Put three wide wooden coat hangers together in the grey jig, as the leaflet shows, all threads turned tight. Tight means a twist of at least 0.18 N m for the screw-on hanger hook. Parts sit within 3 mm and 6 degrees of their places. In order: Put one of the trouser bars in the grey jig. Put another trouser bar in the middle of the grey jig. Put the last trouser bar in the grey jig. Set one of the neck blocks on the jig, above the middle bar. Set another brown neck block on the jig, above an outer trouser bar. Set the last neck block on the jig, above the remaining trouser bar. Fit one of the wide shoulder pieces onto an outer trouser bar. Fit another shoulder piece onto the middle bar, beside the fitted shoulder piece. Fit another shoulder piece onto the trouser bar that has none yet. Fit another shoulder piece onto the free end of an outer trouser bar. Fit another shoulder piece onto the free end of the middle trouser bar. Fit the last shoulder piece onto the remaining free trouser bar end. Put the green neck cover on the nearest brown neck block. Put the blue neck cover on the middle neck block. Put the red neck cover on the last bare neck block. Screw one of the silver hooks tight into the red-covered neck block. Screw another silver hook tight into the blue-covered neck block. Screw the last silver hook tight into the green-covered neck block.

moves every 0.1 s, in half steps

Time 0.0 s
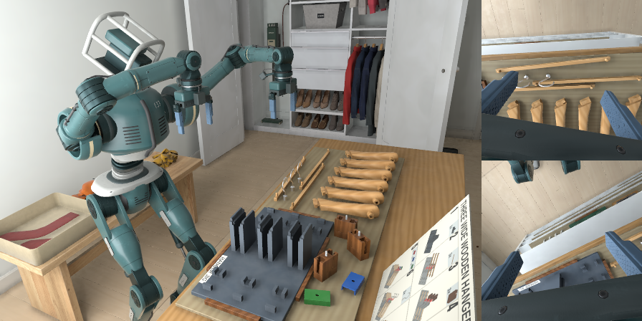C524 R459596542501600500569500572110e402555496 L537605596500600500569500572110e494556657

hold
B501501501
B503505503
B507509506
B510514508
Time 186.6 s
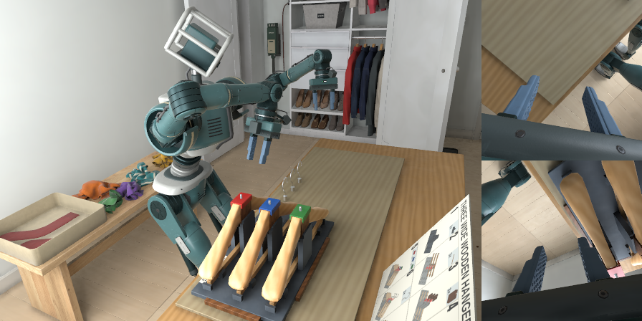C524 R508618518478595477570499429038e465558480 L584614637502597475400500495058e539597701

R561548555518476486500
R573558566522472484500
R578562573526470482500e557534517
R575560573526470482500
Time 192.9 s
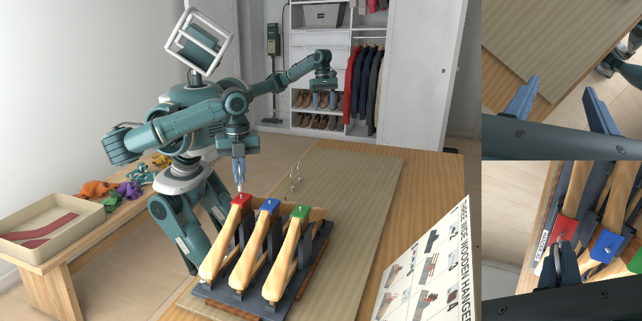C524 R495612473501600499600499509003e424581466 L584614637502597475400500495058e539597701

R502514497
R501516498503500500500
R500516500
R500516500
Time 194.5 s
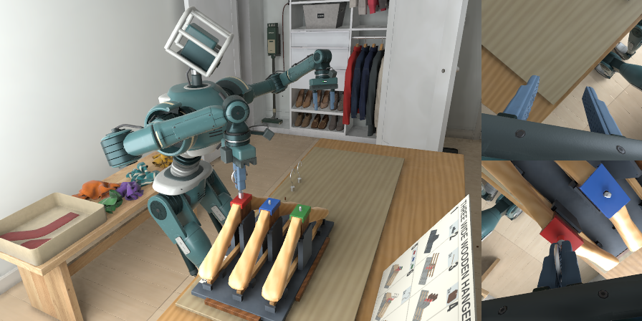C524 R495617473501600499537499407003e423582466 L584614637502597475400500495058e539597701

R501502498500616500500
R500502500500614500500e499494502
R498502499500614500500
R500500500500614500500
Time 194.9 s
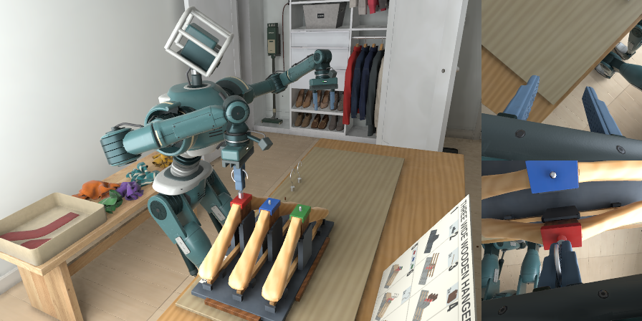C524 R495617473501600500454500411003e423581466 L584614637502597475400500495058e539597701

R500500500500614500500
R500500500500614500500e499494502
R500500500500614500500
R500500500500614500500
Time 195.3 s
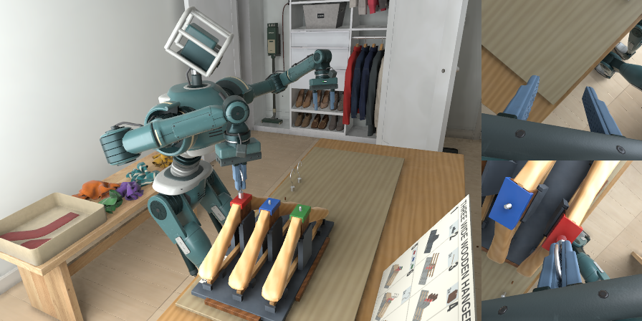C524 R495617473501600500403501475003e422580466 L584614637502597475400500495058e539597701

R500500500500614500500
R500500500500614500500e500490503
R500500500500614500500
R500498500500612500500
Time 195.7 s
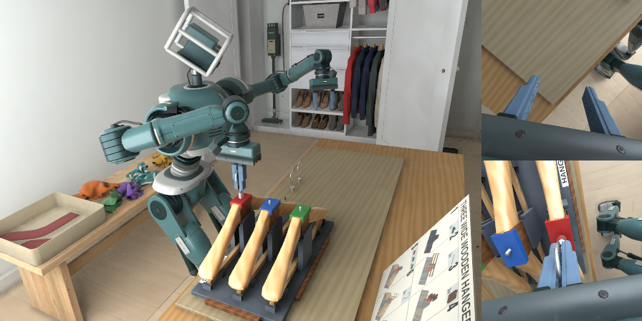C524 R495617473501600500417501556003e422579466 L584614637502597475400500495058e539597701

R500498500500606500540
R500498500500574500540
R500500500500534500540
R498500499500502500540
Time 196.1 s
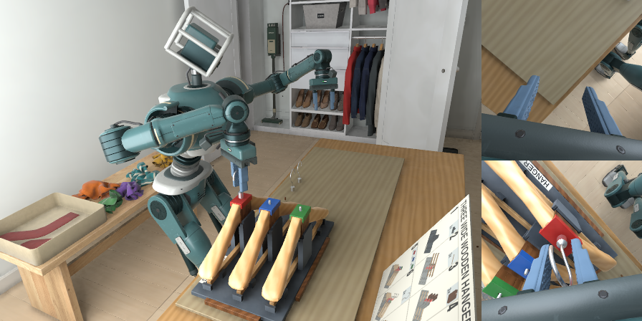C524 R495617473501600500449501586031e422579466 L584614637502597475400500495058e539597701

R500500500500478500500
R500500500500440500500
R500500500500404500500e502496501
R500502500500388500500
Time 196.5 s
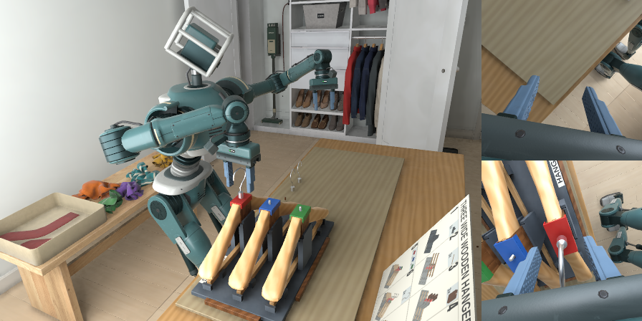C524 R495617473501600500413501550057e422580466 L584614637502597475400500495058e539597701

R500500500500384500500
R501500498499384502500
R501500498500384500500
R500500500500384500500e500498500
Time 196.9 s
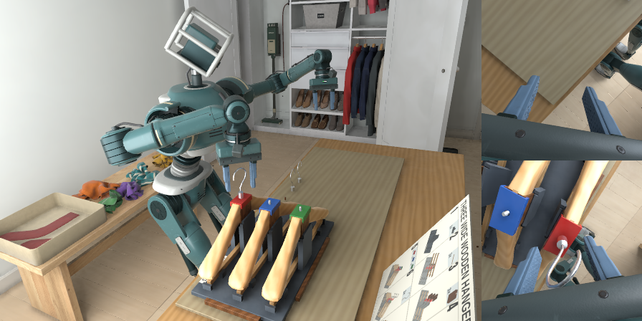C524 R495617472500600500406500466057e423580466 L584614637502597475400500495058e539597701

R500500500500386500500
R500500500500386500500
R500502500500384500500
R500500500500384500500
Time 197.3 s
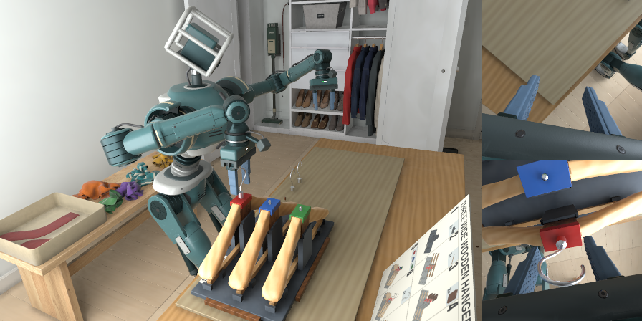C524 R495617472500600499464499407057e423581466 L584614637502597475400500495058e539596701

R500500500500384500500e499498502
R500500500500384500500
R500500500500386500500
R500500500500386500500
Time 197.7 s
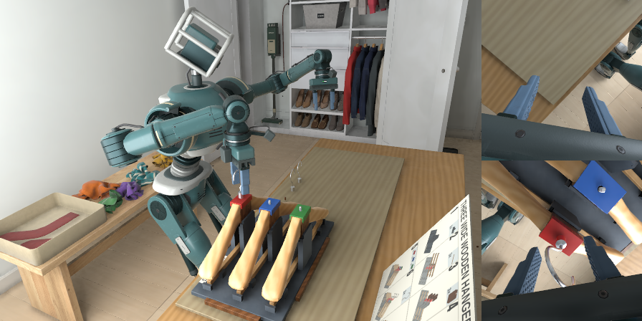C524 R495617472501600499537499407057e423581466 L584614637502597475400500495058e539597700

R500502500500384500500
R500502500500384500500e500500500
R500500500500384500500
R500500500500386500500
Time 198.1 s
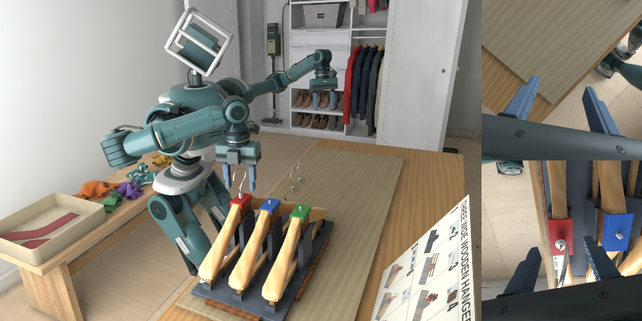C524 R495617473501600499598499478057e423582466 L584614637502597475400500495058e539597701

R500500500502386501500
R500500500502384501500e500498500
R500500500500384500500
R500500500498384499500
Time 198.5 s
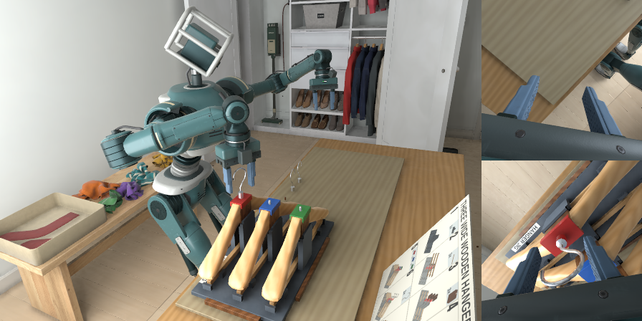C524 R495617472501600500580499560057e423583465 L584614637502597475400500495058e539596701

R500500500500384500500
R500498500500386500500
R499498502500394500460e502496501
R499500502500432500460
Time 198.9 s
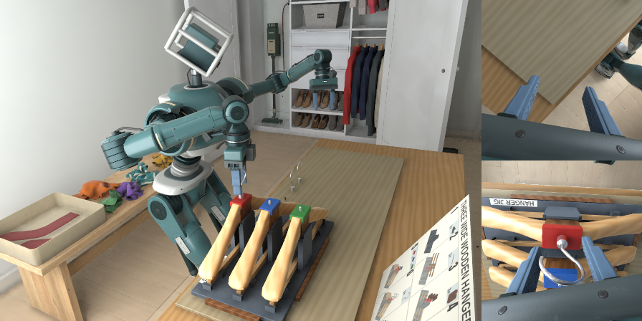C524 R495617473501600500514500599049e423583465 L584614637502597475400500495058e539597701

R500500500500474500460
R500500500500496500460
R500500500500502500465
hold
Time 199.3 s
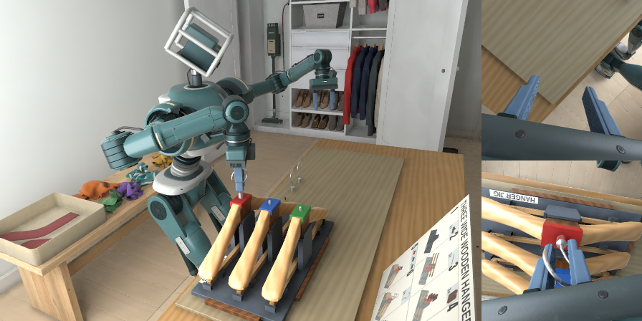C524 R495617473501600500509500600013e423583465 L584614637502597475400500495058e539597701

hold
R501500498500500500500
hold
hold
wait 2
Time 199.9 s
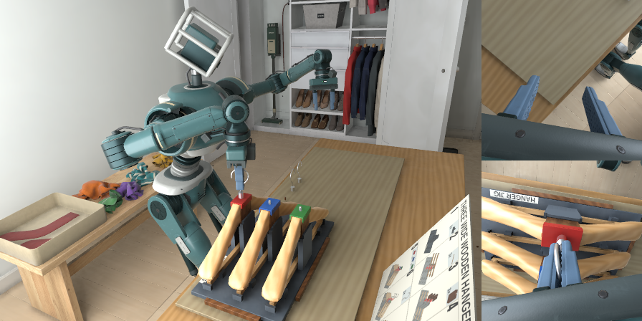C524 R495617473501600500509500600003e423583465 L584614637502597475400500495058e539597701

R500502500500548500500
R500502500500596500500
R500502500500614500500
R501502498500616500500e497496500
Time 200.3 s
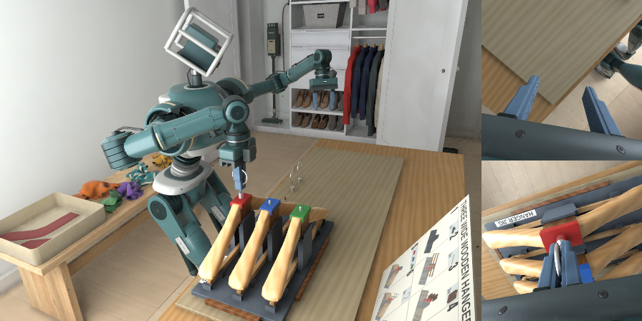C524 R495617473501600500552500585003e423583465 L584614637502597475400500495058e539597701

R501502498500616500500
R501504498500616500500
R501504498500616500500
R501504498500616500500e496494502
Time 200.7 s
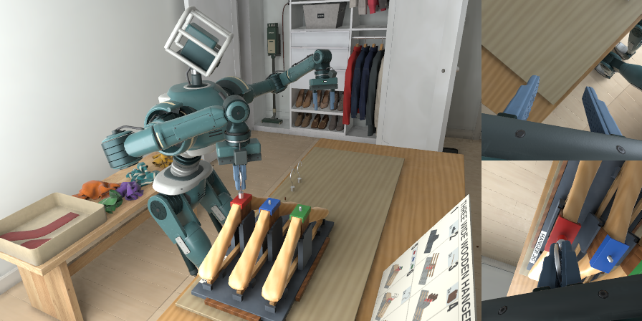C524 R495617473500600499599500516003e423583465 L584614637502597475400500495058e539596701

R500502500498616499500
R500502500498616499500
R500502500500616497500
R500502500500618500500
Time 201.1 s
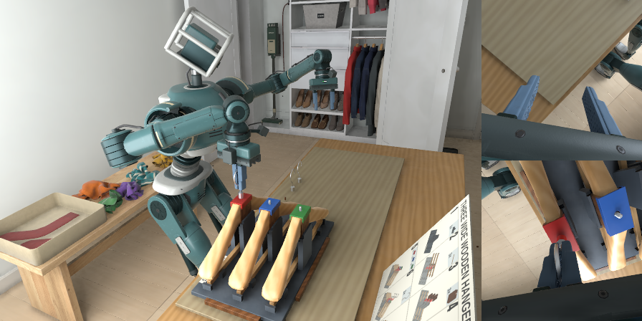C524 R495617473501600499569499428003e423582466 L584614637502597475400500495058e539597701

R500502500500618500500e499492502
R500500500500616500500
R500500500498616499500
R500500500500616500500
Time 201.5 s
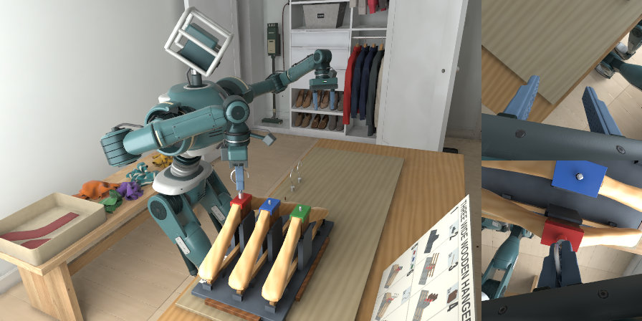C524 R495617473500600499489499401003e423581466 L584614637502597475400500495058e539596701

R501500498500616500500e499494502
R501500498500616500500
R500500500498616499500
R500500500498616499500
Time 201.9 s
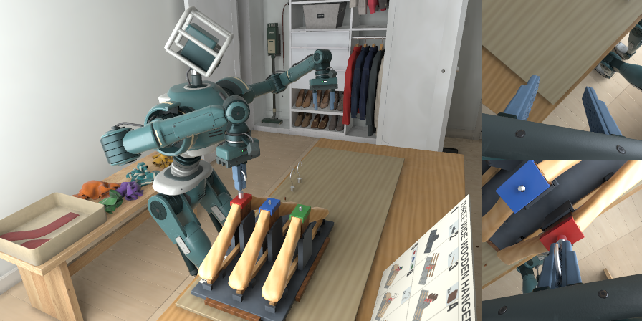C524 R495617473500600500418500443003e422581466 L584614637502597475400500495058e539597701

R500500500500616500500e499494502
R501500498500616500500
R500500500500616500500
R500500500500618500500
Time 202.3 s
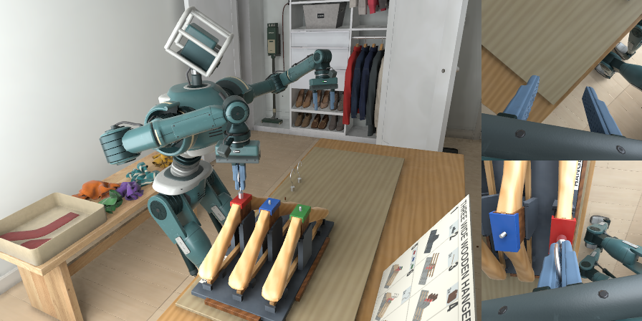C524 R495617473501600500403501526003e422580466 L584614637502597475400500495058e539597701

R500500500500618500500e500490503
R500500500500610500540
R500500500500574500540
R500500500500532500540
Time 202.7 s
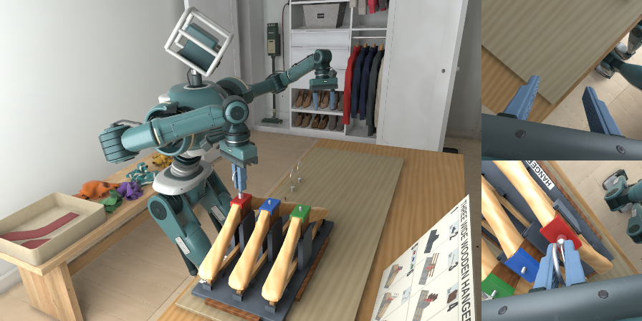C524 R495617473501600500446501584014e422579466 L584614637502597475400500495058e539597701

R500502500500502500540
R500502500500478500534
R500500500500440500500
R500500500500404500500
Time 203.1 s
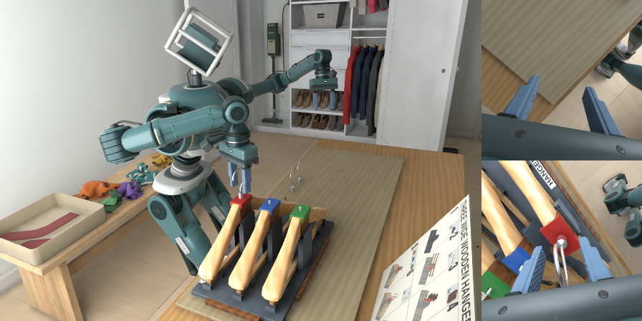C524 R495617473501600500432501574050e422579466 L584614637502597475400500495058e539597701

R500500500500388500500
R498500499499384502500e500500500
R498500499500384500500
R500498500500384500500
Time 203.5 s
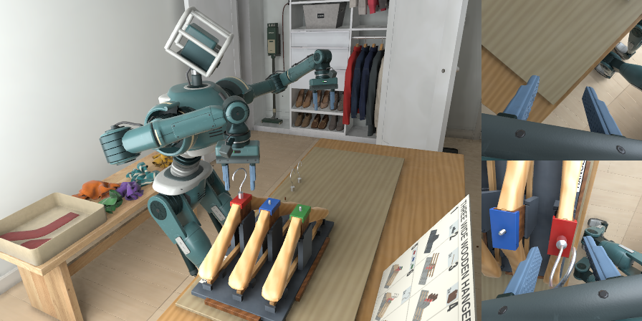C524 R495617473501600500400501498057e422580466 L584614637502597475400500495058e539597701

R500500500500386500500
R502500501500386500500e500498500
R502500501500384500500
R500500500500384500500
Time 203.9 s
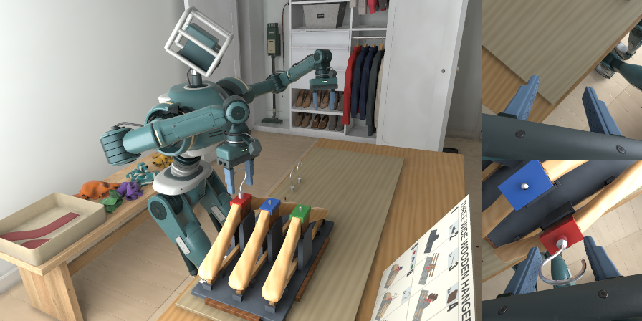C524 R495617473500600500428500431057e423580466 L584614637502597475400500495058e539597701

R500502500500384500500
R500500500500384500500e500500500
R500500500500386500500
R500500500500386500500
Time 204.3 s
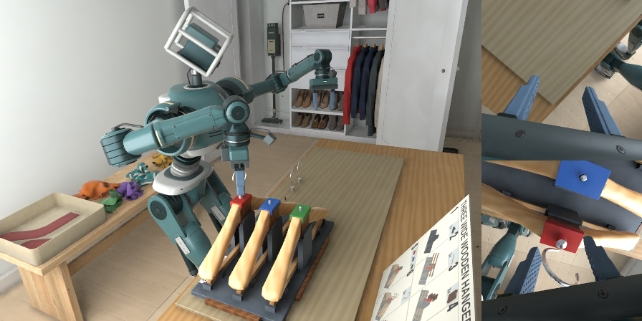C524 R495617473500600499506499400057e423581466 L584614637502597475400500495058e539597701

R501502498500384500500
R501500498500384500500e500500500
R500500500500384500500
R500500500500384500500
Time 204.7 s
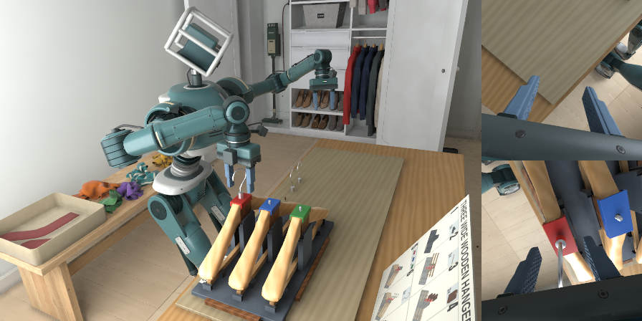C524 R495617473501600499586499448057e423582465 L584614637502597475400500495058e539596701

R500502500500386500500
R500502500500386500500e500502500
R500500500500384500500
R500498500500384500500
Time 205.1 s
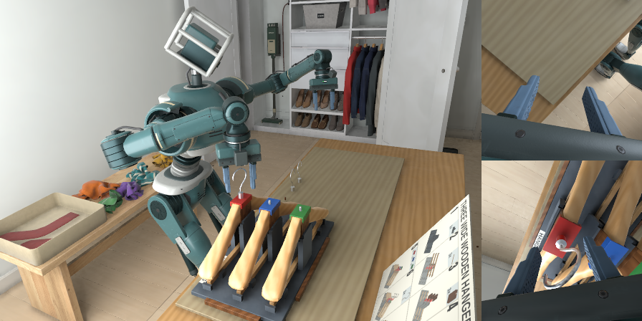C524 R495618472501600499598499520057e423583465 L584614637502597475400500495058e539597701

R500498500500386500500e497498500
R499500502500386500500
R499498502500384500500
R500500500499392502460
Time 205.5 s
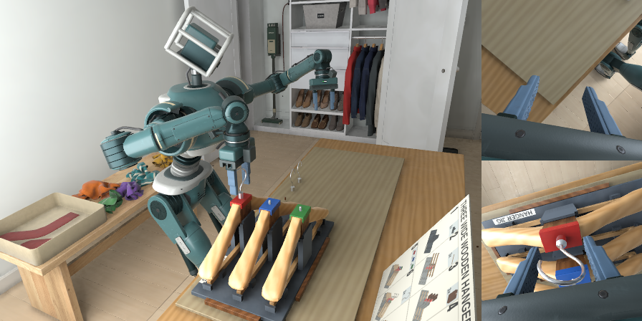C524 R495617473502600500539499592057e423583465 L584614637502597475400500495058e539597701

R500500500499432502460
R500500500500476500460
R500500500500496500460
R500500500500500500466
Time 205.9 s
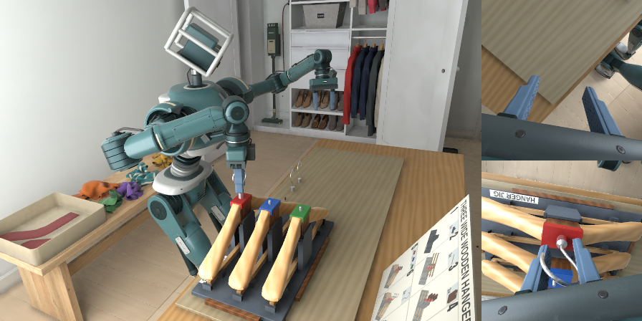C524 R495617473501600500509500600030e423584465 L584614637502597475400500495058e539597701

hold
hold
hold
hold
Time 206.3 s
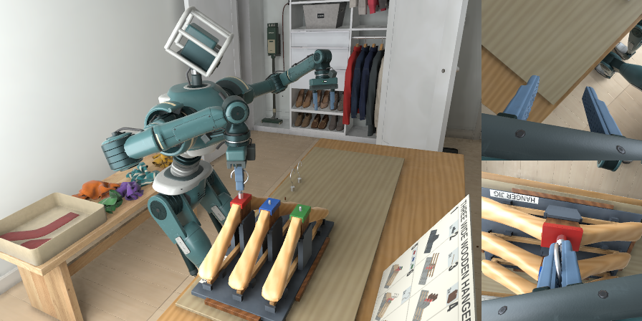C524 R495617473501600500509500600003e423584465 L584614637502597475400500495058e539597701

hold
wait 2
R500500500500548500500
R501502498500596500500e496492502
R501502498500614500500
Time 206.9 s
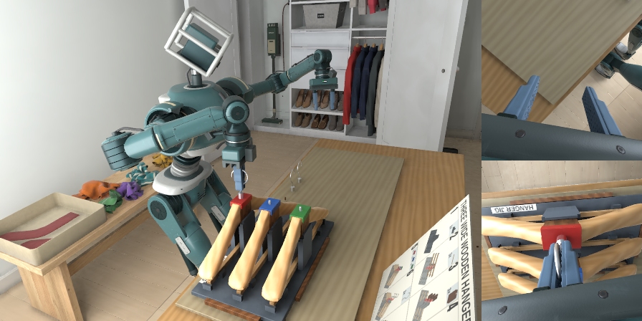C524 R495617473501600500533500594003e423583465 L584614637502597475400500495058e539597701

R501502498500616500500
R501502498501616498500
R501502498500616500500
R501502498500616500500
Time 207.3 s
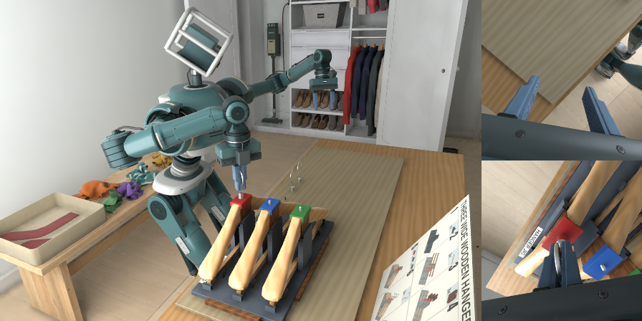C524 R495617473501600500593499537003e423583465 L584614637502597475400500495058e539597701

R501502498498616499500e499494502
R500502500498616499500
R500502500498616499500
R500502500498616499500
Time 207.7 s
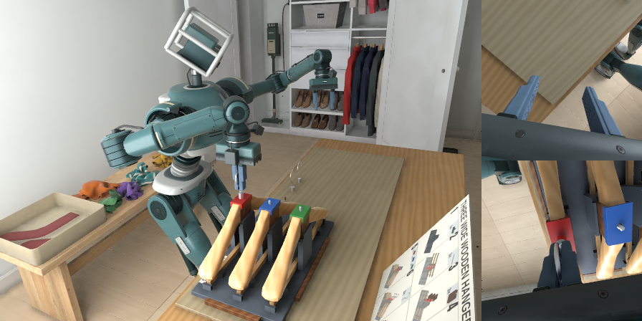C524 R495617473501600499583499444003e423582465 L584614637502597475400500495058e539597701

R500502500498616499500e496494502
R500500500500618500500
R501500498500618500500
R501500498500616500500
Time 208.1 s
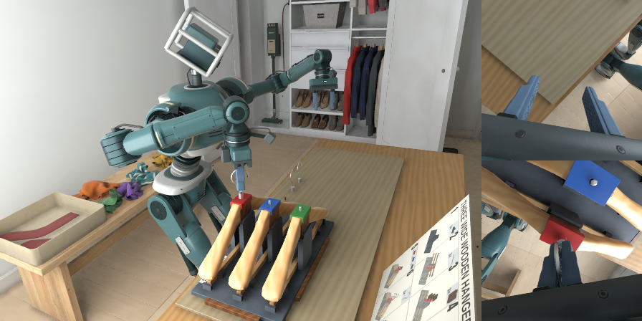C524 R495617473500600500521500402003e423581466 L584614637502597475400500495058e539597701

R500500500498616499500e499494502
R500500500498616499500
R501500498500616500500
R501500498500616500500
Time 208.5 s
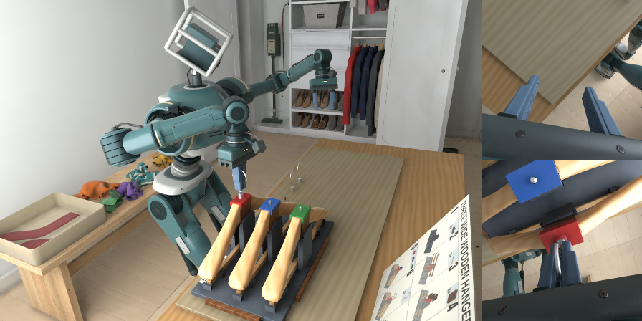C524 R495617473500600500432500427003e422581466 L584614637502597475400500495058e539597701

R500500500499616502500e499492502
R500500500498616499500
R500500500500616500500
R500500500500616500500
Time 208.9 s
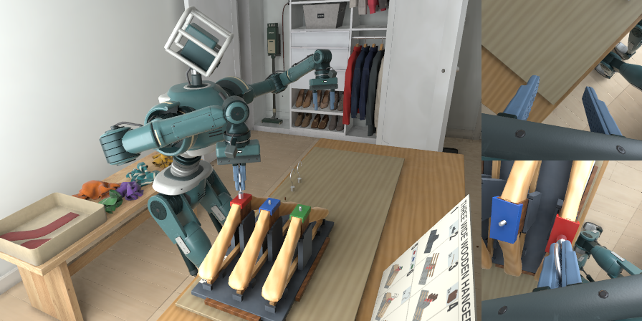C524 R495617473501600500400501494003e422580466 L584614637502597475400500495058e539596701

R500500500500616500500e499494502
R500500500500616500500
R500500500500610500540
R500500500500574500540
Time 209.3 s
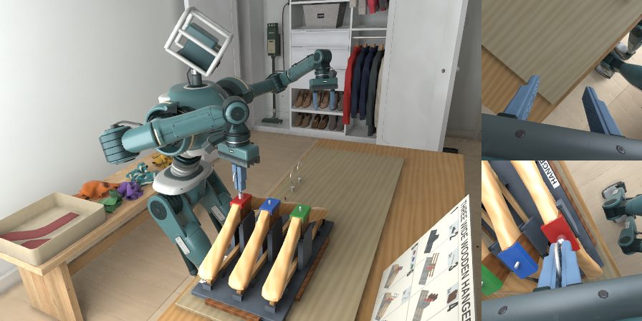C524 R495617473501600500437501578007e422580466 L584614637502597475400500495058e539596701

R500500500500534500540
R500500500500502500540
R500500500500478500532
R500500500500442500500
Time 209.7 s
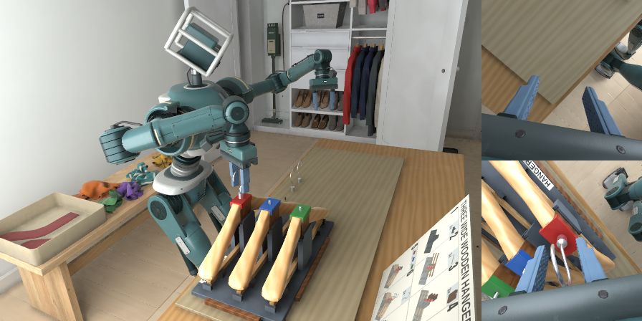C524 R495617473501600500446501584038e422580466 L584614637502597475400500495058e539596701

R500500500500408500500e499496502
R498500499500394500500
R500500500500392500500
R500500500500390500500
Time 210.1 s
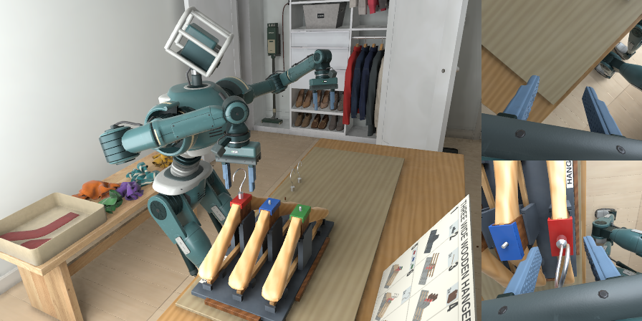C524 R495617473501600500406501533057e422580466 L584614637502597475400500495058e539597701

R500500500500390500500
R500500500500392500500e500498500
R500500500500392500500
R500500500500390500500
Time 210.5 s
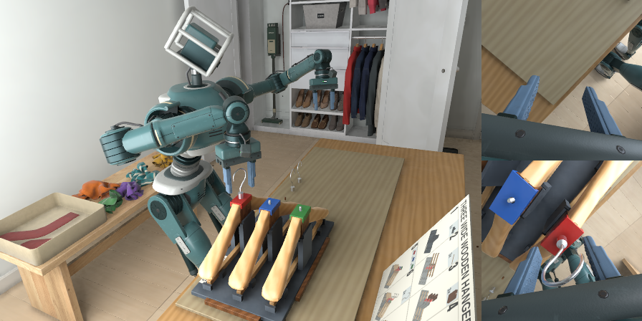C524 R495617473501600500416500445057e422580466 L584614637502597475400500495058e539596701

R500502500500390500500
R500500500500390500500
R500500500500398500460e502496501
R500500500500436500460
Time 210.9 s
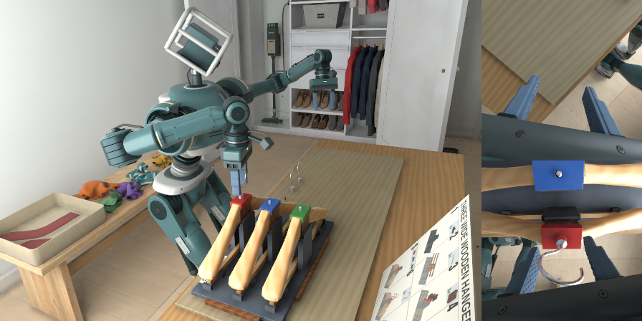C524 R495617473500600500472500404057e423581466 L584614637502597475400500495058e539596701

R500498500498478499460
R500500500500496500460
R500500500500500500462
hold
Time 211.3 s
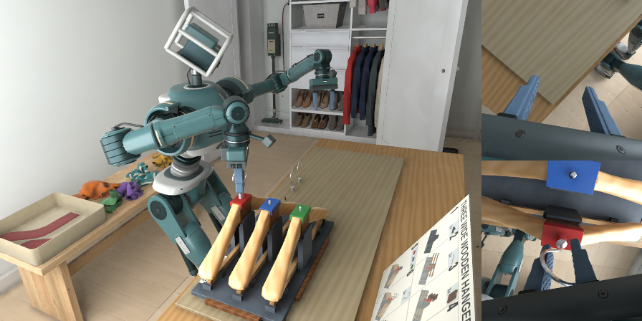C524 R495617473500600499491499400020e422581466 L584614637502597475400500495058e539596701

hold
hold
hold
hold
hold
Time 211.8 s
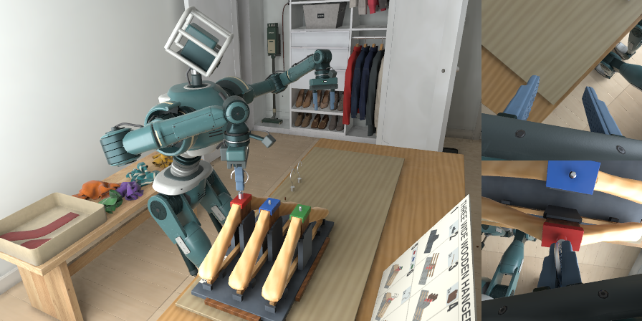C524 R495617473501600499491499400003e422581466 L584614637502597475400500495058e539597701

hold
R500500500500548500507
R501502498500594500500
R501502498500612500500
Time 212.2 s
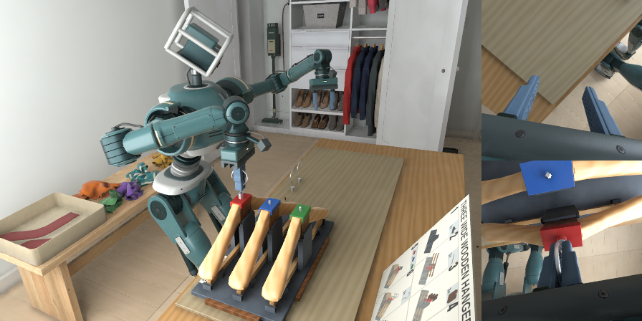C524 R495617473500600500458500409004e422581466 L584614637502597475400500495058e539596701

R500500500500614500500
R500500500500614500500e499494502
R500502500500614500500
R500500500500614500500
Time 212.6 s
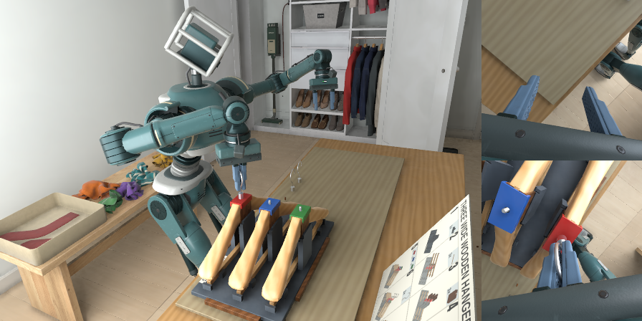C524 R495617473501600500402501481004e422580466 L584614637502597475400500495058e539596701

R500500500500612500500
R500500500500598500500e499494502
R500500500500580500500
R500500500500562500500
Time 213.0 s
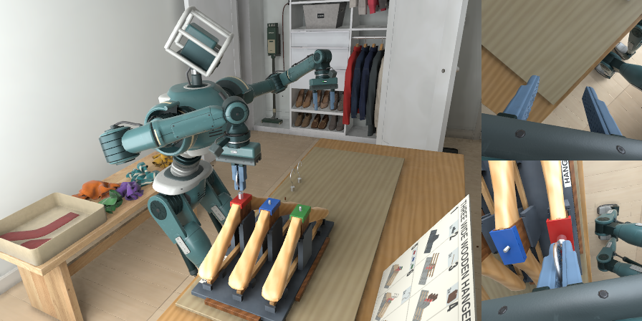C524 R495617473501600500411501546004e422580466 L584614637502597475400500495058e539596701

R500500500500546500500
R500500500500526503500
R500500500500510503507
hold
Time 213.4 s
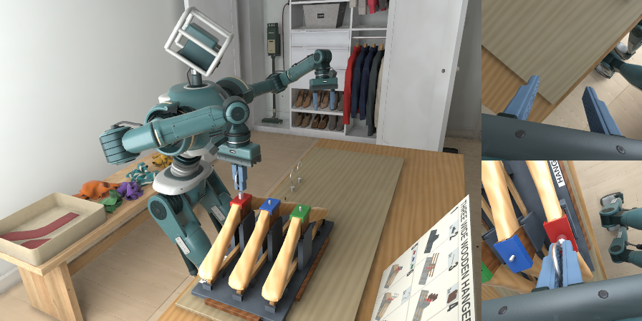C524 R495617473501600500419501559005e422580466 L584614637502597475400500495058e539596701

hold
hold
hold
R498500499500502500540
R498500499500502500540
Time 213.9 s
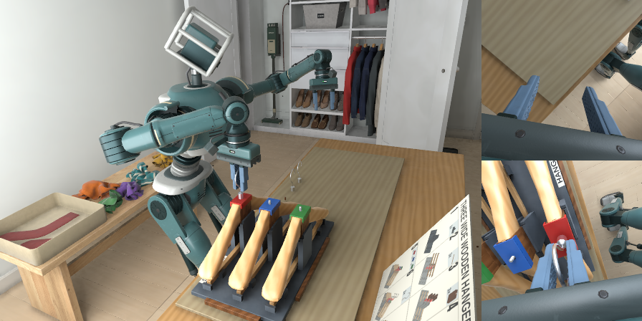C524 R495617473501600500419501559014e422580466 L584614637502597475400500495058e539596701

R500500500500502500540
R500500500500500500533
hold
hold
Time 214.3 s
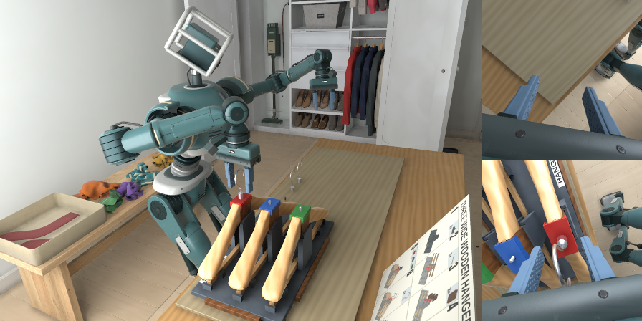C524 R495617472501600500420501559054e422580466 L584614637502597475400500495058e539596701

hold
hold
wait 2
R500484500
R500466500
